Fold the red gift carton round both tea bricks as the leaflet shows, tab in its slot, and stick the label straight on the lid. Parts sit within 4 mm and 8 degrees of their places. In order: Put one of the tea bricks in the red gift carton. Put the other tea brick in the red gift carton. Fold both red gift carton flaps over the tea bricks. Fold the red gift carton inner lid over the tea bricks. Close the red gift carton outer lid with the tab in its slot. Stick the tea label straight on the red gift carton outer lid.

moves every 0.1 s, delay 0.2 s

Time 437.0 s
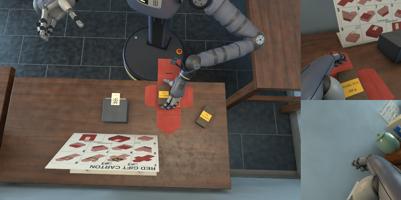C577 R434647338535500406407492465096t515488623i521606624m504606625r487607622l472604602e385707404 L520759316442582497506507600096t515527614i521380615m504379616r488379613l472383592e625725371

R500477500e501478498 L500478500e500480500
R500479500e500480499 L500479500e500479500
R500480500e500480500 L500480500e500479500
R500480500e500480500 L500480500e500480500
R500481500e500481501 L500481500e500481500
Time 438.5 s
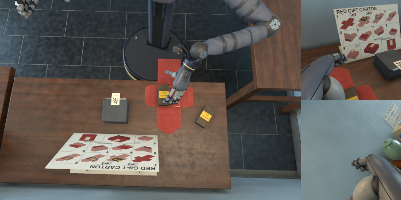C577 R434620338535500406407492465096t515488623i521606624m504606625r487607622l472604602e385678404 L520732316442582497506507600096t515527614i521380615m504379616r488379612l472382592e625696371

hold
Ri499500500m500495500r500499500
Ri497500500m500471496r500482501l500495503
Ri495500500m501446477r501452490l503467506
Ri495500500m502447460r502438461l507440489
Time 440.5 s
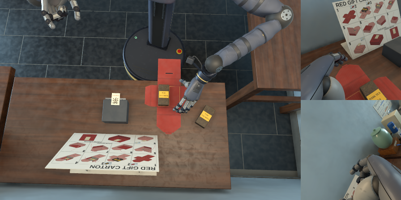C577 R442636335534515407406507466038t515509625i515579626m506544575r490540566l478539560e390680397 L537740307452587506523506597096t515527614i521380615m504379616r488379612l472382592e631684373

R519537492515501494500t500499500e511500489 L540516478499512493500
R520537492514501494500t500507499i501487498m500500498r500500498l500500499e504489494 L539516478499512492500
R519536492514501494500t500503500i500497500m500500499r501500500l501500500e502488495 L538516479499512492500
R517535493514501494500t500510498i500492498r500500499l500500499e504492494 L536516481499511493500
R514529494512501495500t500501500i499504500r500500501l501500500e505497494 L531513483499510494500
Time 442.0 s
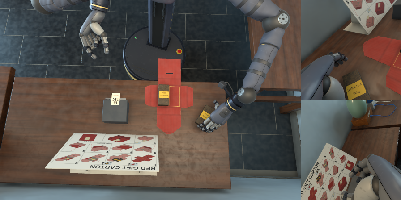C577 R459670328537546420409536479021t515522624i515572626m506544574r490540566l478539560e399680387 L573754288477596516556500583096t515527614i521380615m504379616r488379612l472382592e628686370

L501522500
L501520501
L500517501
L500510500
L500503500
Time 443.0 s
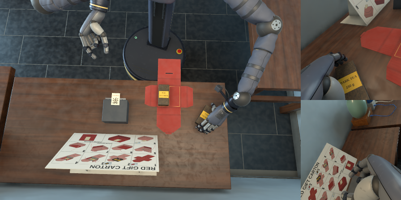C577 R459670328537546419409536479021t515522624i515572626m506544574r490540566l478539560e399680387 L573767288477596516556500583096t515527614i521380615m504379616r488379613l472382592e625693369

Lt500491505i500513507m500513506r500513506l500510507
Lt500500501i500503501m500512503r500512502
Lt500501498i499508503m500500499r500504501
Lt500498499m500496498
Lr500497500
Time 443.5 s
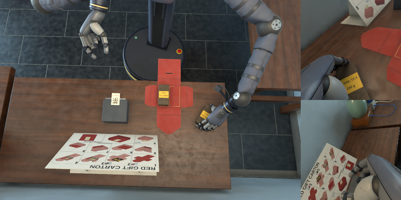C577 R459670328537546419409536479021t515522624i515572626m506544574r490540566l478539560e399680387 L573767288477596515556500583096t515521619i521390622m504396625r488396621l472396603e625693369

Lt500496501i500501500r500501500
Lr500501500
R501502499501500500500 L501500501
R506511497504500498500 L500491501
R512522495508500496500e510507494 L498480502501499500500
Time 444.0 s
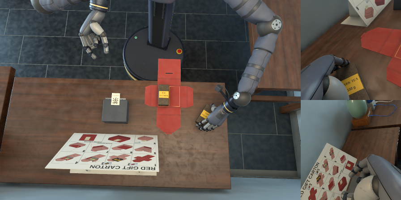C577 R459670328537546419409536479021t515522624i515572626m506544574r490540566l478539560e399680387 L573766288477596515556501583096t515520618i521392623m504390623r488396621l472397603e625693369

R517533493512501495500e513510492 L490476507500495500500t501494503i500503501m500504502r500501500l500502501
R520539491515501494500e518515490 L480479514500491500500t500495502i500504501
R522543491516501493500e522519490 L472487520500488500500t500495502i500504501m500504502r500502500l500502501
R521542491516501493500e521520492 L469494523500487500500t500502500i500499499m500501501r500503500l500498499
R513527494510501496500e512513496 L479498515501492500500t500494504i500497499m500506501l500499499
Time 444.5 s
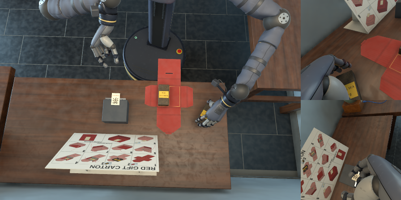C577 R467686324541558430413547488021t515522624i515572626m506544574r490540566l478539560e405684384 L567757293476596513548500588096t515514621i521401626m504394624r488397621l472399604e629686371

L492500505501497500500t500493503l500499500
R500500500 Lt500499500i500494498m500501500l500502501
Lt500494501i500501500m500503500
Lt500500501i500494499m500498500r500497500l501500500
R500500500 L503500498500501500500t500507498i500486495m500490498r500489498l500492495
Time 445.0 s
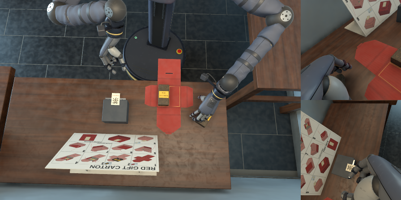C577 R472695323543564436415552495021t515522624i515572626m506544574r490540566l478539560e411690382 L560756298475596511539499592094t515510623i521403627m504398625r488399621l472398604e630683372

L508500495500503500500t500515493i501476488m500483493r500481492l500486490
L512499493500505500500t500516492m500487494
L513499492500505500500t500511494m500491494r500492495l500492493
L512499492500505500500t499505497i500495497r500497498
L512500493500505500500t500501499
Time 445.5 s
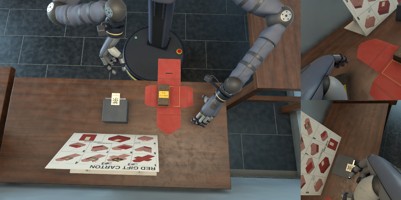C577 R472695323543564436415552495021t515522624i515572626m506544574r490540566l478539560e411690382 L564756295476596513544499590096t515523617i521384617m504384620r488381614l472386595e630683372

L512500493500505500500t500500499
L513500493500505500500l500500501
L513499492499505500500
L512500492499505500500
L508505495500504500500
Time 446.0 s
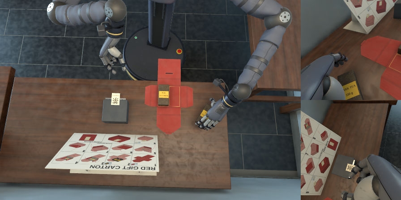C577 R472695323543564436415552495021t515522624i515572626m506544574r490540566l478539560e411690382 L570756291477596515552500585096t515525615i521381616m504381617r488380613l472383593e629685371

L504512498
L501516500l500499499
L500517500
L500517500
L500516500
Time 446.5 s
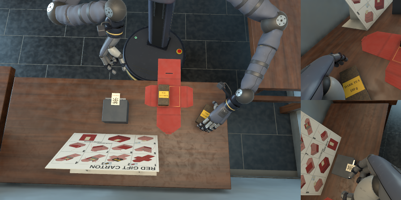C577 R472695323543564436415552495021t515522624i515572626m506544574r490540566l478539560e411690382 L573760289477596515556500583096t515525615i521381616m504381617r488380613l472384593e628688370

L500511500
hold
hold
L499500501t500499501i500502501m500501501r500502501l500501501
Lt500492506i500510507m500510507r500511507l500509507
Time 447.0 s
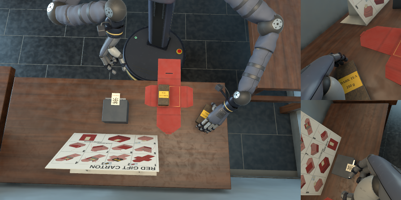C577 R472695323543564436415552495021t515522624i515572626m506544574r490540566l478539560e411690382 L573767289477596515556500583096t515525615i521381616m504381617r488380613l472383592e626692370

L500500500t500489507i500512507m500512507r500512508l500511509
Lt500490506i500514507m500513506r500512506l500511508
Li500504502m500508502r500509502l500507505
Lt500486504i499506502m500499499r500502500
Lt500477506i499510503m500500499r500502501
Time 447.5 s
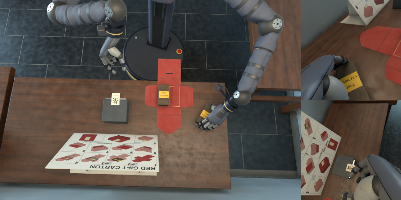C577 R472695323543564436415552495021t515522624i515572626m506544574r490540566l478539560e411690382 L573767289477596515556500583096t515520620i522390622m504393624r488392621l472395602e626692370

Lt500473506i499513504m500502500r500503501
Lt500477505i499513504m501505501r500501501
Lt499479505r500503501
Lt499480504i499514504
Lr501504501
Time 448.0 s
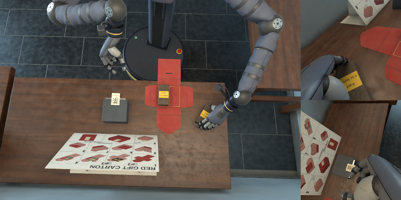C577 R472695323543564436415552495021t515522624i515572626m506544574r490540566l478539560e411690382 L573767290477596515556500583096t516514622i521389622m504391624r487391621l472397603e626692370

hold
hold
R503505499502500499500 L499492501
R506513497505500498500 L498479501500499500500
R511522495508501496500 L490475506500495500500
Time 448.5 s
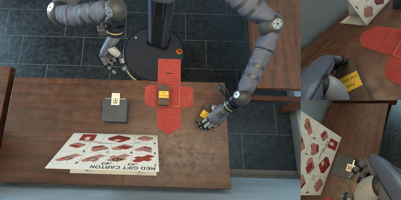C577 R472695323543564436415552495021t515522624i515572626m506544574r490540566l478539560e411690382 L573767290477596515556500583096t515514622i521390622m504392624r488392621l472397603e626692370

R514528494510501495500e512507496 L478480516500490500500
R515530494511501495500e508501496 L469488523500487500500
R515530494512501495500e509502496 L466494524500486500500
R515531493512500495500e514508496 L464497525501486501500t499481504i500513504m500506501
R516533492512500495500e517512497 L464498525501485501500e500511503
